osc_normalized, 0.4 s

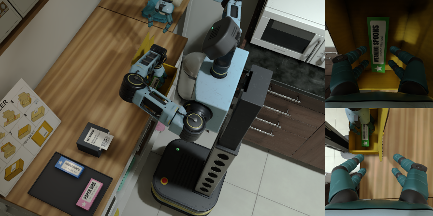R 421 -303 250, 4 54 -84, 100 1 5, 62, tips 18 -39 131, 19 39 131, -19 40 131, -19 -39 131. L 349 -110 74, 1 -1 -100, 100 1 1, 47, tips 19 31 130, 19 -33 131, -19 -33 131, -19 31 131. Base. Camera 26 883 1520, 13 -51 -85, -92 -38 8

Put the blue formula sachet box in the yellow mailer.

[0.000, 0.000, 0.000, 0.000, 0.000, 0.000, -0.11, 0.000, 0.000, 0.000, 0.000, 0.000, 0.000, 0.000, 0.000, 0.000, 0.000, 0.000, 0.000, -0.003, 0.432, 0.159, 0.005, 0.004, 0.194, -0.45, 0.000, 0.065, 0.006, 0.000, -0.046, 0.001, 0.000, -0.053, 0.000, 0.000, 0.060, 0.001, 0.000, 0.000, 0.000]
